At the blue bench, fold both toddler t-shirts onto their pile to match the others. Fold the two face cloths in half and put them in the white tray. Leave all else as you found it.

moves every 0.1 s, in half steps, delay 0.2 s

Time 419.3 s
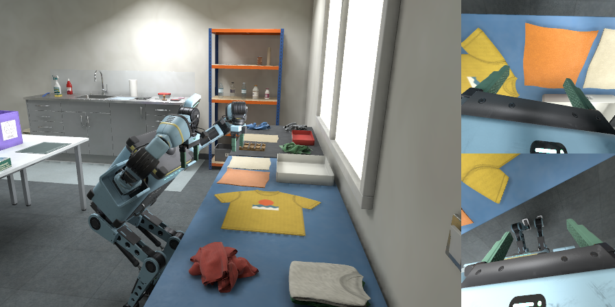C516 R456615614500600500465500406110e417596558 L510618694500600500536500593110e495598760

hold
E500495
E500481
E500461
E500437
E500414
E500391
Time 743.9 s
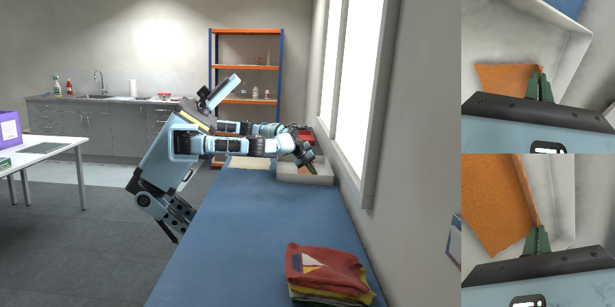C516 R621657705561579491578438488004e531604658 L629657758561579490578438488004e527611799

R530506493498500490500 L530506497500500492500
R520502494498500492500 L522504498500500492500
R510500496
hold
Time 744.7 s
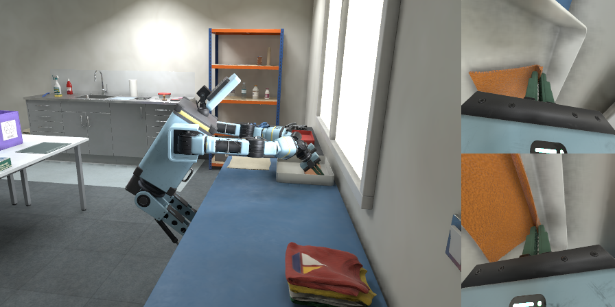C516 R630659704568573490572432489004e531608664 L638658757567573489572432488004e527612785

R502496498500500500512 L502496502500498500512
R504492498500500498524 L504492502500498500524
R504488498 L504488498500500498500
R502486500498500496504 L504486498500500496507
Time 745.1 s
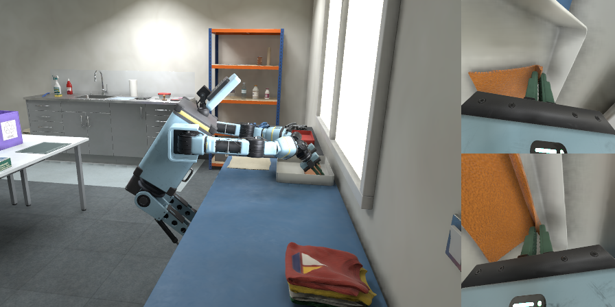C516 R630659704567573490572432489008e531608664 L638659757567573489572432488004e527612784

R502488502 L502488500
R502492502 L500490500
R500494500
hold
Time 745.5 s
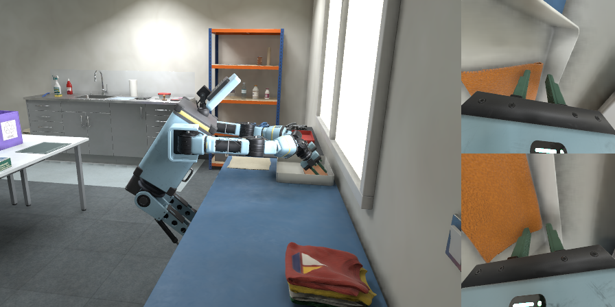C516 R631656704569571489571430490032e531607664 L639656757569572490571431489032e527611784

hold
hold
R496486502502500502500 L496486500
R490470502502500504503 L490470502500500504503
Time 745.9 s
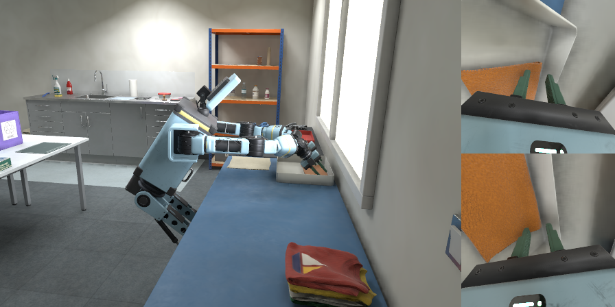C516 R631655704569571489571430490032e531606664 L639655757569572490571431489032e527611785

R480456504500500506500e500466486 L480456506500500506500
R468450507502500508500 L470450503500500508500e501468554
R460450509502500512500 L462450509502500510500
R454454511502500514500 L454452511502502514500
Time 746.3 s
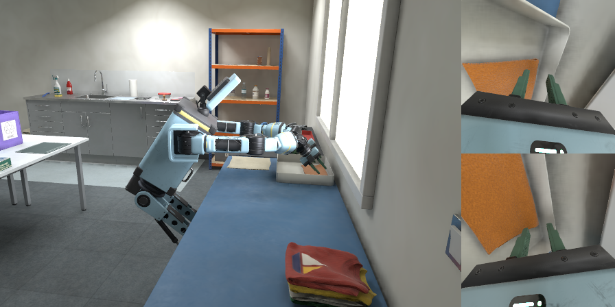C516 R629650704567573490573432489035e531602662 L637649757567573490573432489035e528609791

R442456517502500516500 L440456517502500518500
R427456522504502518503 L428456520502500520503
R415460530504500520500 L417458526504500520500
R409466532504500522505e494466486 L411462530504500520500e478470570
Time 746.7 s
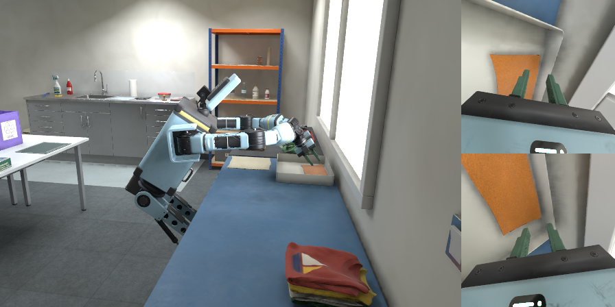C516 R618639706560580491579439488035e530595657 L626639760560580491579440488035e527601803

R409474534504500522500 L407474534502500522500e479474566
R411484536504500522500 L409486536502500522503e475486563
R415496540504500520500 L413496538504500520500e475490557
R417504542502500518500 L417502540504500520500
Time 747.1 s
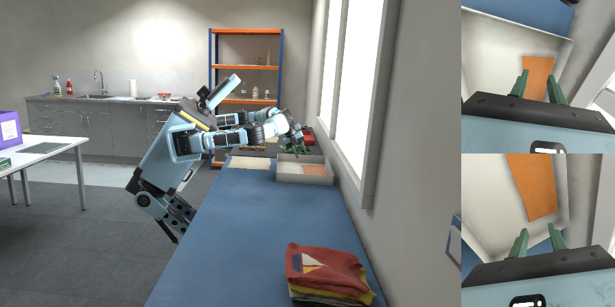C516 R601632712549587493586450487040e529588653 L610631765549587493586450487038e522596819

R419508546502500518500 L417506546502500520500
R419514552504500520503 L417514554502500520500
R419512556504498518500 L419514558502498520500
R421514556502498518500 L419514558502498520504
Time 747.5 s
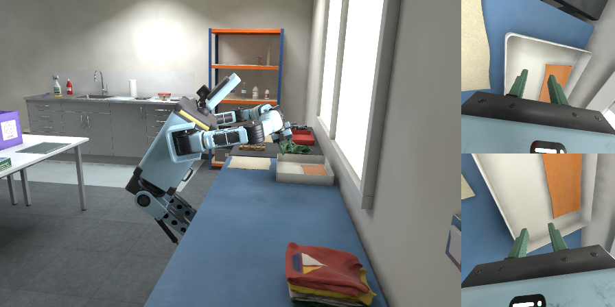C516 R580631722535594494592465486040e529587654 L588631775535594495593465486041e516595832

R423516556502500518500 L419516558502500518500
R425518554504500518503e503508536 L421518556502500518500e453500553
R427518550504498518500e499508532 L425518552504500520500e455502547
R431520546502498518500e501510532 L429518548504500518500e459508539
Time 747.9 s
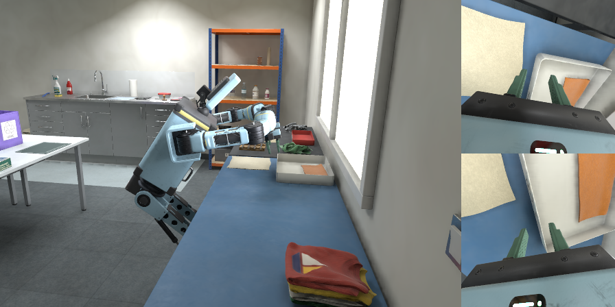C516 R565633732524597496596476486043e530589661 L572633787524597497596476486045e507597845

R433522541502500514500 L431522542502500516500e457508537
R437524535502500510500 L435526537500498512500
R441532531502500510500 L439532531502500510500
R443542529502500510500 L441540529502500510500
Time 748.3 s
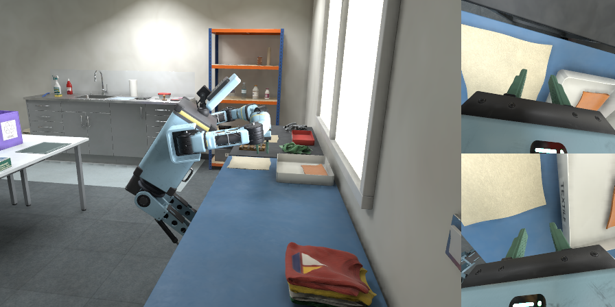C516 R547638744510599498599490486046e530590668 L554638799510599499598490486045e497598855

R445546529502500508500 L445546527502500508500
R449548525500500506500 L449548523500500508500
R462540517500500504500 L462540517500500506500
R474528509502500504500 L476528511500500504500
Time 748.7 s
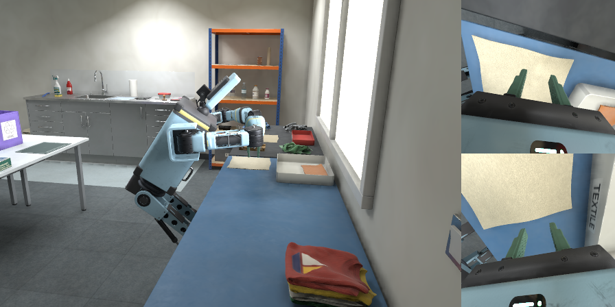C516 R534647751503600499599497486046e530596673 L541646805504600500599496486045e487601861

R488514504 L488514504
L496504500
hold
hold
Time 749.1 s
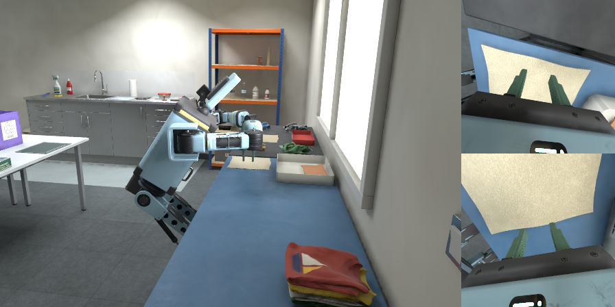C516 R528653753500600500599500486046e530600675 L535653808501600500599499486045e482603864

R500512500 L498512500
R498526502 L498526500
R496536502 L498536502
R496538502 L496538504
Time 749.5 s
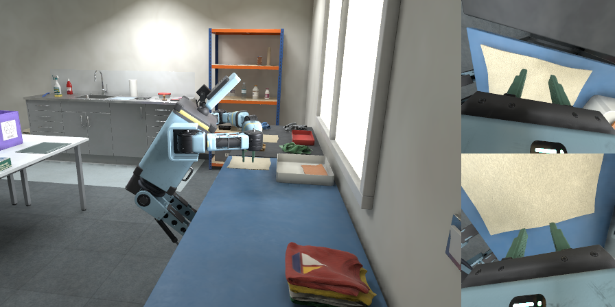C516 R527655753500600500599500486046e530601675 L535655808500600500599500486045e482604864

R498534500 L496534502
R500528500 L500526500
R500522500 L500520500
R500518500 L500516500
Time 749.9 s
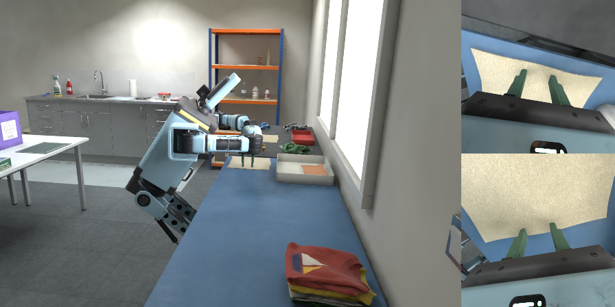C516 R527662754500600500599500486046e530605676 L534662808500600500599500486045e481606865

R500512500 L500510500
R500512500 L500510500
hold
hold
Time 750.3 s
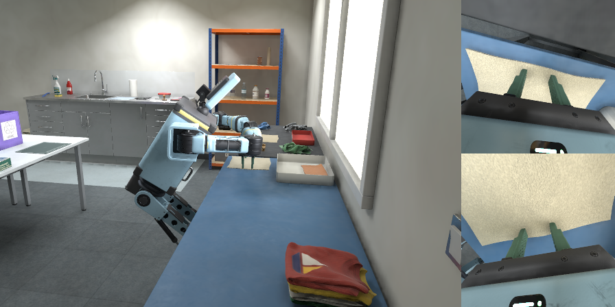C516 R527664754501600501599499486046e530607676 L534664808501600500599499486045e481607864

R500512500498500500492 L500510500500500500493
hold
R500512498498500500490
R502512498
R502512498500500500504 L500510502500500502495
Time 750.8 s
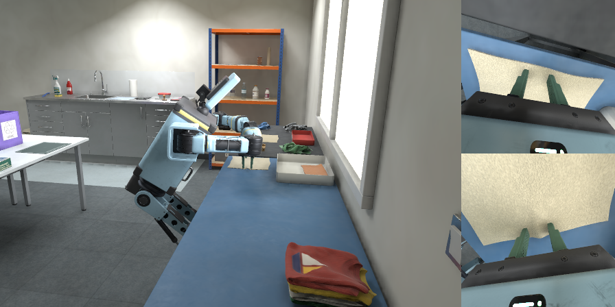C516 R527664754501600500599499486032e529607676 L534664808501600500599499486038e481607864

hold
hold
hold
R502512498498500500492 L500510500500500500493
hold
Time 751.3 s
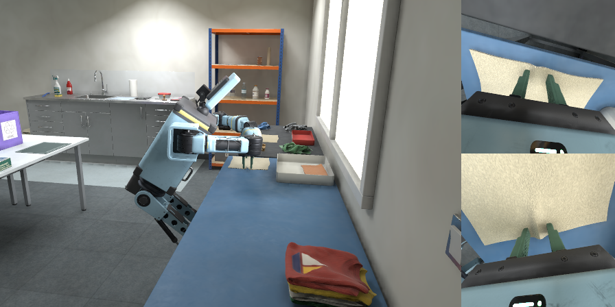C516 R527664754501600501599499486035e530607676 L534664808500600500599500486034e481607864

hold
hold
R502512498498500500495 L502510502500500500494
hold
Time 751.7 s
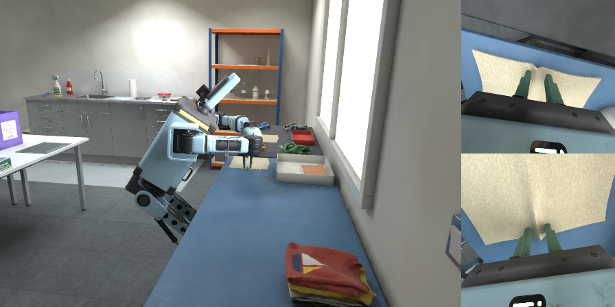C516 R527664754501600501599499486027e530607676 L534664808500600500599499486028e481607864

hold
hold
R502512498498500500493 L500510502500500500494
hold
hold
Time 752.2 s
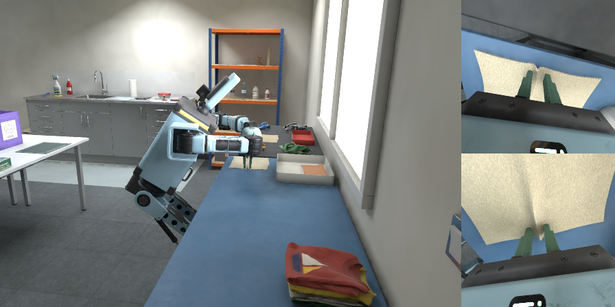C516 R527664754501600500599499486023e530607676 L534664808501600500599499486022e481607864

hold
R502512498500500502495 L500510502500500502494
hold
R502512498498500500500
hold
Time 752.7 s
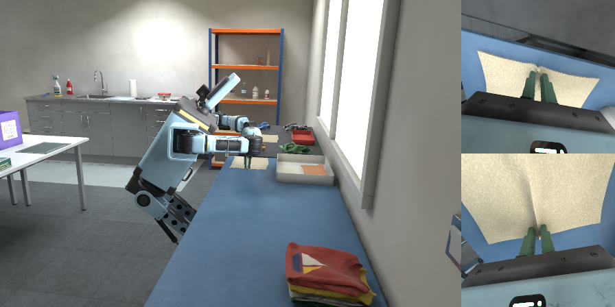C516 R527664754500600501599500486013e530607676 L534664808501600500599499486012e481607864

R502512498498500500494 L502510502500500500494
R502512498498500500494 L502510502500500500494
hold
hold
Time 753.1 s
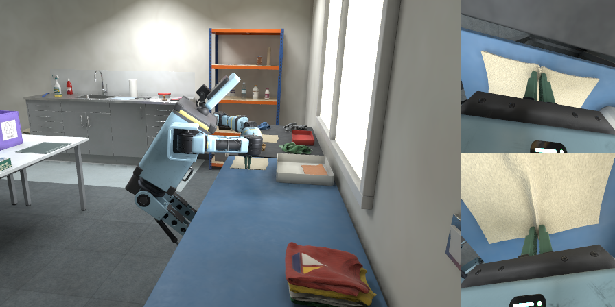C516 R527664754501600500599499487006e530607676 L534664808501600500599499486005e481607864

hold
L502510502502500500490
hold
L502510502500500502500
hold
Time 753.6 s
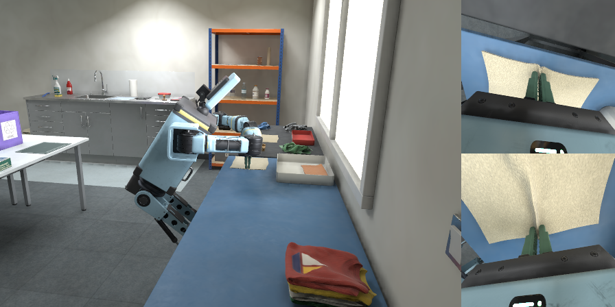C516 R527664754501600500599499487006e529607676 L534664808501600500599499486004e481607864

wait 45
R500506500 L502504502
R500496500 L502496500
R500484500500500502490 L500484500
R500472500 L500470500
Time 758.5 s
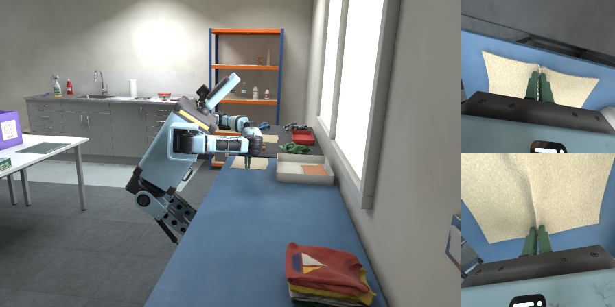C516 R527664754501600500599499487006e529607676 L534664808500600500599500486004e481607864

R500462500e500474502 L500464500
R500460502e500470502 L500462498
R500458500 L502460498
R502456498 L500456498
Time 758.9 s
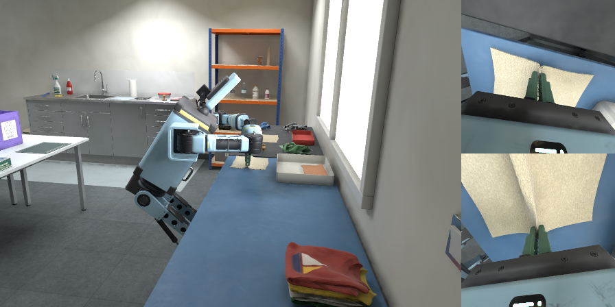C516 R527659754500600500599500487004e530604676 L534658808500600500599500486004e481606864

R502450498 L502450496
R502448498 L502448496
R502450496 L502450496e508476496
R504452494 L504452494
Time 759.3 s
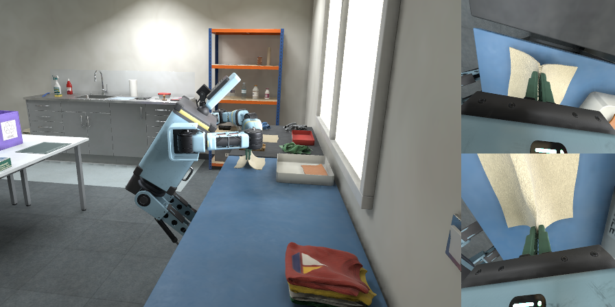C516 R527649754500600500599500487004e530598676 L535648808500600500599500486004e482603864

R506456490 L506456490
R508458484 L508460484
R515460472 L517460472
R521462458 L523460461
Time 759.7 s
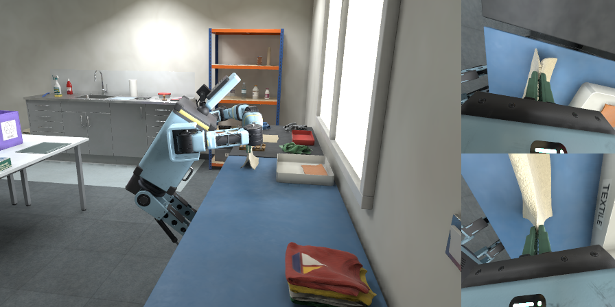C516 R528638752500600500599500487004e529593675 L535638806500600500599500486004e485598863

R527468451e501480454 L527468451
R531476449 L529476449
R531486451 L531488451
R531496455 L533496455
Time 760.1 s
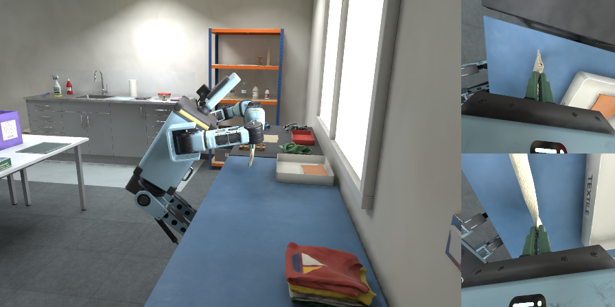C516 R533630744500600500599500487004e529589668 L540629798500600500599500486004e494595856

R533498457500502500500e493476456 L535500457
R535500455e493474458 L537500455e539494461
R537498453 L539500455e537488457
R539500455500502500500 L543500455500502498500
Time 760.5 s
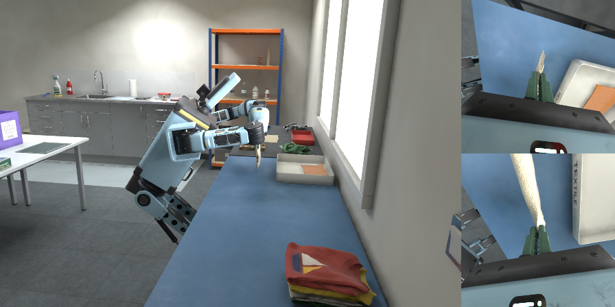C516 R539628735500600500599500487004e529586658 L546628789500600500599500486004e504594848

R543504455 L545504455
R543504455 L545502455
R535500463 L537502465
R525500475 L527502477
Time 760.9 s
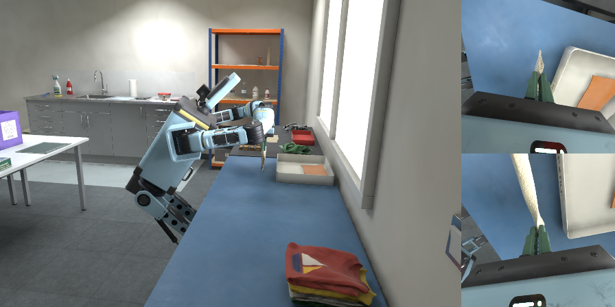C516 R547628725500600500599500485004e528586650 L555628779500600500599500485004e512592838

R512500488 L514500488
hold
hold
hold
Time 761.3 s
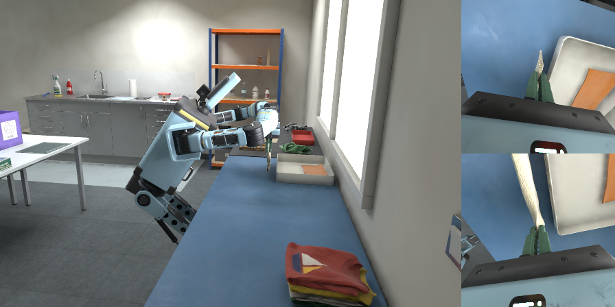C516 R554628718500600500599500485004e527587646 L563628772500600500599500485004e516592831

hold
hold
hold
hold
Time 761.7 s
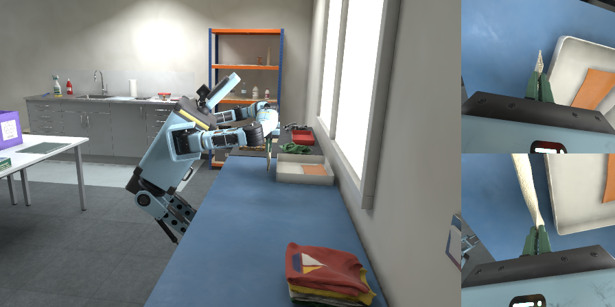C516 R554628718500600500599500485004e527587646 L563628772501600500599499485004e516592831

hold
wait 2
R516502496 L516504498
R534506493500502498500 L532506495
R548512489 L548512489500500498500
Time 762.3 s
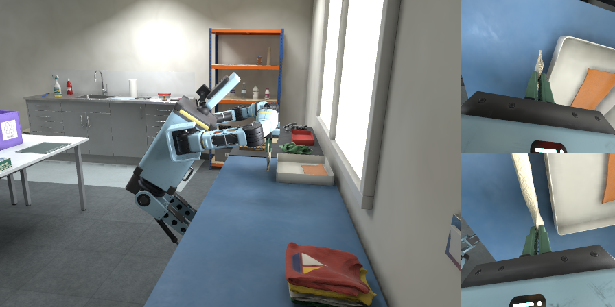C516 R554628718500600500599500485004e527587646 L563628772501600500599499485004e516592831

R558516487500500496500 L558514487500500496500
R560518487 L560518487500500496500
R556518487498500496500 L556520489500500496500
R552520489498500494500e504502510 L552522491500500494500e515502464
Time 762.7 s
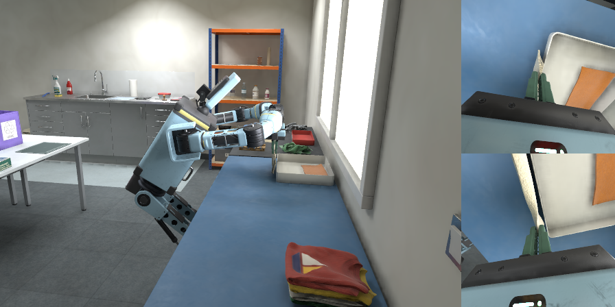C516 R562630716501600500599499484004e528589648 L571630770501600500599499485004e520593824

R550524491500500494500 L550524491498500494500e509502472
R546528489500500494500 L546528491498500494500
R544532489498500492500 L544534491500500494500
R542534491498500492500 L542536493500500492500
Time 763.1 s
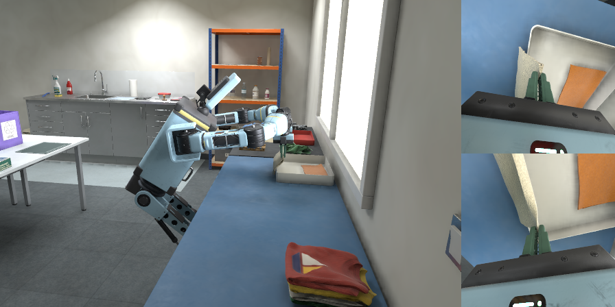C516 R575635714504600499599496485004e529591651 L583634768504600500599496485004e523594816

R540536493498502492500 L540534493498500492500
R540532493498502492500 L538530495498500492500
R538528491498500492500 L538528493500500492500
R536524493 L536526493500500492500
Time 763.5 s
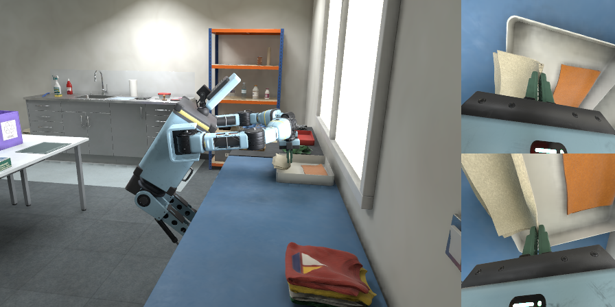C516 R585643712509600498598491485004e530594654 L594643766509600498598491484004e525597809

R534522493500500494500 L534524493500500494500
R534522493500500492500 L534522495500498494500
R532520493498500492500 L532518495500498494500
R524514495 L524514497500500494500
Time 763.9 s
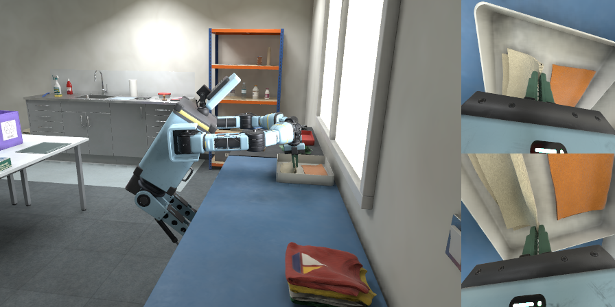C516 R594648710513599498598487485004e530598658 L602649764513599498598487484004e527600802

R516508496498500496500 L516510498
R508504498 L508504500500500496500
L504500500
hold
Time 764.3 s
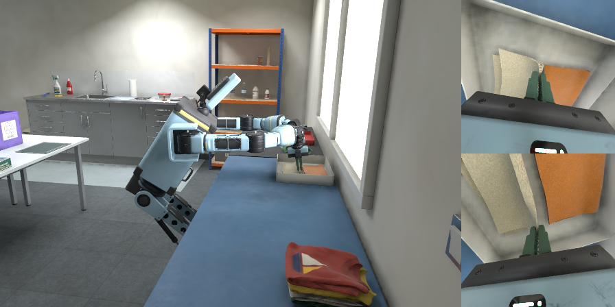C516 R599652709517598497597483485004e531599660 L607652763516599498597483485004e528601796

R500500500
L500502500
R498504500e498494496 L498506500
R496510500 L496510502
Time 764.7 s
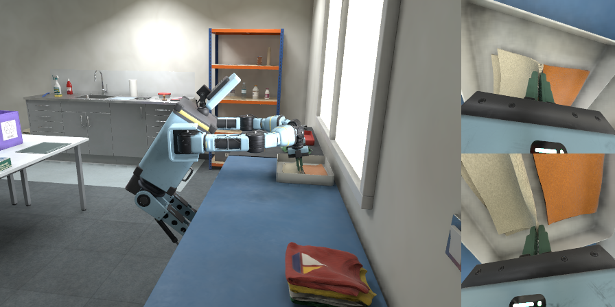C516 R599652709517598497597482485004e531600661 L608652763518598498597482485004e528602796

R492516502 L492514502
R490520502 L490520502
R490520502 L490520502
R490520502 L490520504
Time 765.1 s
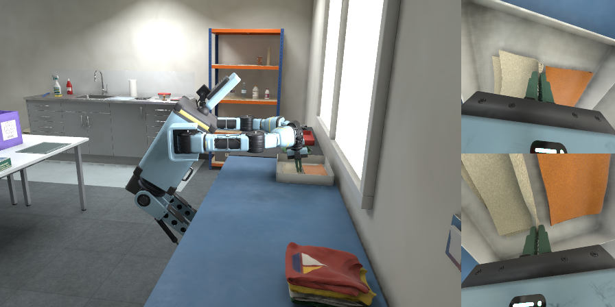C516 R598654709517598497597482485004e530600660 L606654763517598498597482485004e527603798

R492516500 L492516502
R496510500 L496510502
R498506500
hold
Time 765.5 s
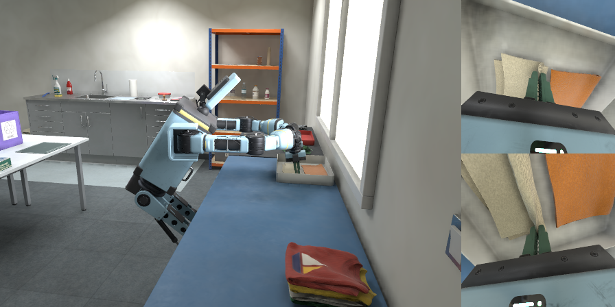C516 R596658710518598497597482485004e530602658 L604658763518598498597482485004e527605802

hold
hold
R510498498500500496500 L510500498500500496500
R520498494498500492500 L520498496498500492500
R524498495498500490500 L524500495498500492500
